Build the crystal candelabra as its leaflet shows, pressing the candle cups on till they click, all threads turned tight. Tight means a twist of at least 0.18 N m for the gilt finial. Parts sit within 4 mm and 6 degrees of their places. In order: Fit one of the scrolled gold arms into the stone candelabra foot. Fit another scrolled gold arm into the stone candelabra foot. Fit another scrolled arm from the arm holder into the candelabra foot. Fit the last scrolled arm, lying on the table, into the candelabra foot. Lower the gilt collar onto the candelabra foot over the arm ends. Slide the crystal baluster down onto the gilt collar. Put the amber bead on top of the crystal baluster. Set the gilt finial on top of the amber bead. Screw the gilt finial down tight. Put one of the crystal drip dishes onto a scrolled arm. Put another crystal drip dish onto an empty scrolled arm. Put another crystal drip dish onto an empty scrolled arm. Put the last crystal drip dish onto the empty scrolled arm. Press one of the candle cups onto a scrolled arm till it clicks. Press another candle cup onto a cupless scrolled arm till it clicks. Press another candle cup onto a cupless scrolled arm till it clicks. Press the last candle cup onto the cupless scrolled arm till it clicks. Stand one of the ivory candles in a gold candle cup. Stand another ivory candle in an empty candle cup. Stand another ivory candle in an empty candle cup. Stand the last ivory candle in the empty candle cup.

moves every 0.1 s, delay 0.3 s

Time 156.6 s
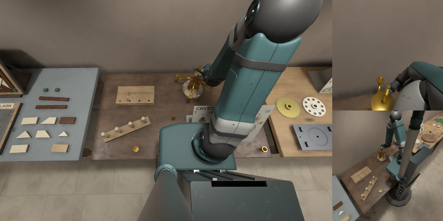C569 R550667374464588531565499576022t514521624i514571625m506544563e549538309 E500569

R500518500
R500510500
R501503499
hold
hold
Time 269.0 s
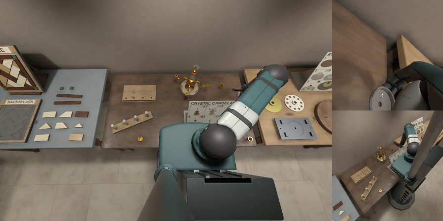C569 R652735375513598488553504585050t515515624i525580625m507580625e602606323 E500569

R454471505500493500500
R453471506500492500500
R452471506499492501500
R452471506499492501500
R451472505499491501500
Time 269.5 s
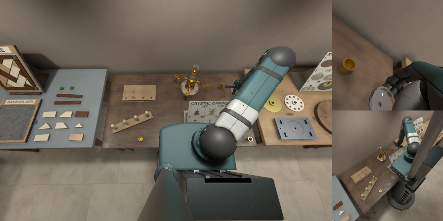C569 R632721377515598490543503590050t516515624i525579625m506579625e594589327 E500569

R450473505500490500500
R449474505500490500500
R448478504499490501500
R449483504499490501500
R452493504500490501500
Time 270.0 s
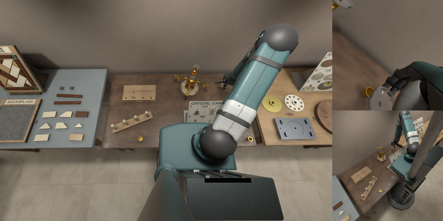C569 R606706380517598492527503596050t516515624i525579625m506579625e580571329 E500569

R457502504500491500500
R469509504500494501500
R481511504500496501500
R491507503
hold
